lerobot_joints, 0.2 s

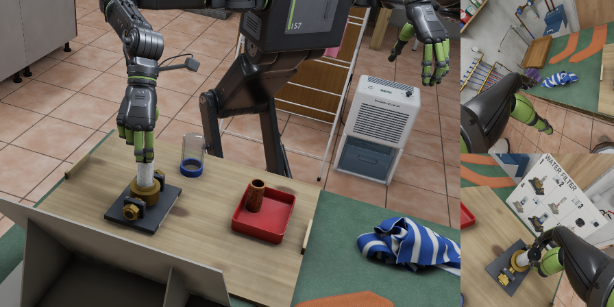R joints 106 102 -107 102 70 -55 31, 396 -579 167, 2 3 -100, 91 -42 1, 25, tips 16 29 123, 24 68 125, 6 69 125, -10 41 57, -22 41 52. L joints 100 13 -70 92 64 -103 72, 506 -11 363, 0 0 -100, -100 0 0, 96, tips 15 12 123, 21 -106 124, 4 -106 125, -13 -107 122, -28 -104 102. Torso joints 427. Base. Camera 1204 -847 777, -71 41 -57, 42 90 12
{"right_j1.pos": 106.1, "right_j2.pos": 102.2, "right_j3.pos": -106.8, "right_j4.pos": 101.8, "right_j5.pos": 70.0, "right_j6.pos": -55.5, "right_j7.pos": 31.1, "right_grip.pos": 26, "right_thumb_x.pos": 16.1, "right_thumb_y.pos": 28.8, "right_thumb_z.pos": 123.2, "right_index_x.pos": 24.0, "right_index_y.pos": 68.2, "right_index_z.pos": 125.1, "right_middle_x.pos": 6.1, "right_middle_y.pos": 68.8, "right_middle_z.pos": 125.1, "right_ring_x.pos": -9.8, "right_ring_y.pos": 41.3, "right_ring_z.pos": 57.3, "right_little_x.pos": -21.6, "right_little_y.pos": 41.0, "right_little_z.pos": 52.0, "left_j1.pos": 100.5, "left_j2.pos": 13.0, "left_j3.pos": -70.1, "left_j4.pos": 92.1, "left_j5.pos": 64.0, "left_j6.pos": -103.1, "left_j7.pos": 71.5, "left_grip.pos": 100, "left_thumb_x.pos": 15.0, "left_thumb_y.pos": 12.0, "left_thumb_z.pos": 123.1, "left_index_x.pos": 21.1, "left_index_y.pos": -105.6, "left_index_z.pos": 124.2, "left_middle_x.pos": 4.0, "left_middle_y.pos": -106.2, "left_middle_z.pos": 125.3, "left_ring_x.pos": -12.6, "left_ring_y.pos": -106.9, "left_ring_z.pos": 121.5, "left_little_x.pos": -28.1, "left_little_y.pos": -104.4, "left_little_z.pos": 102.2, "t1.pos": 426.6, "forward.pos": 0.0, "left.pos": 0.0, "turn_left.pos": 0.0}

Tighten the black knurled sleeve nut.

{"right_j1.pos": 103.8, "right_j2.pos": 98.5, "right_j3.pos": -106.1, "right_j4.pos": 106.0, "right_j5.pos": 56.3, "right_j6.pos": -67.1, "right_j7.pos": 62.3, "right_grip.pos": 11, "right_thumb_x.pos": 16.8, "right_thumb_y.pos": 45.5, "right_thumb_z.pos": 118.0, "right_index_x.pos": 22.5, "right_index_y.pos": 57.7, "right_index_z.pos": 122.6, "right_middle_x.pos": 5.3, "right_middle_y.pos": 57.1, "right_middle_z.pos": 121.2, "right_ring_x.pos": -10.5, "right_ring_y.pos": 41.9, "right_ring_z.pos": 56.7, "right_little_x.pos": -21.2, "right_little_y.pos": 40.8, "right_little_z.pos": 52.1, "left_j1.pos": 100.5, "left_j2.pos": 13.0, "left_j3.pos": -70.1, "left_j4.pos": 92.2, "left_j5.pos": 64.1, "left_j6.pos": -103.2, "left_j7.pos": 71.6, "left_grip.pos": 100, "left_thumb_x.pos": 15.0, "left_thumb_y.pos": 11.9, "left_thumb_z.pos": 123.1, "left_index_x.pos": 21.1, "left_index_y.pos": -105.6, "left_index_z.pos": 124.2, "left_middle_x.pos": 4.0, "left_middle_y.pos": -106.2, "left_middle_z.pos": 125.3, "left_ring_x.pos": -12.6, "left_ring_y.pos": -106.9, "left_ring_z.pos": 121.5, "left_little_x.pos": -28.2, "left_little_y.pos": -104.4, "left_little_z.pos": 102.2, "t1.pos": 426.6, "forward.pos": -0.1, "left.pos": 0.0, "turn_left.pos": 0.0}
